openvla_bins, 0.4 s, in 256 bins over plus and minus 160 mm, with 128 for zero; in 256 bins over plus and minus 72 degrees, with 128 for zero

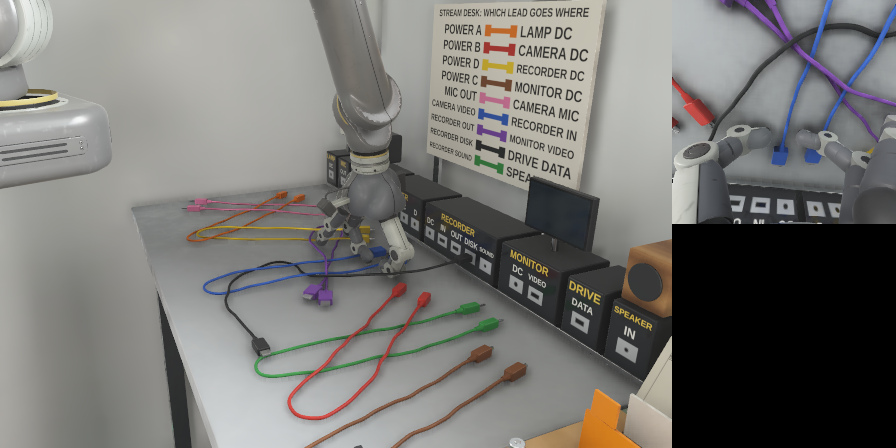R 69 69 991, 8 90 43, -55 -32 77, 29, tips 0 -27 157, 30 125 157, 0 25 160, -30 125 157. Base. Camera 1267, 0 -94 -34

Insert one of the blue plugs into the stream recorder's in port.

140 125 136 128 128 128 49 128 128 128 128 128 128 128 128 128 128 128 128 128 128 128
